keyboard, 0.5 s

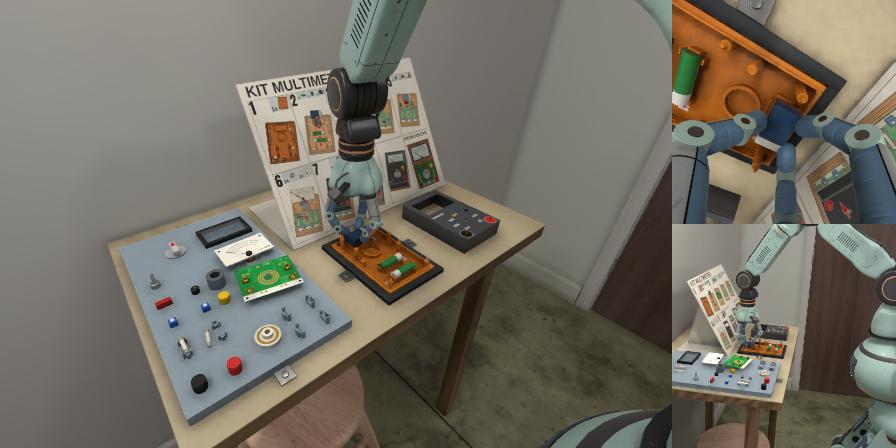R 33 383 558, 1 100 -3, -60 3 80, 25, tips 0 -25 146, 15 11 144, -15 12 145. Camera 399, -1 55 83, 100 1 0

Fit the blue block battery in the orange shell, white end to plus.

> f3 x15 index 0 -1 1 middle -1 -1 0
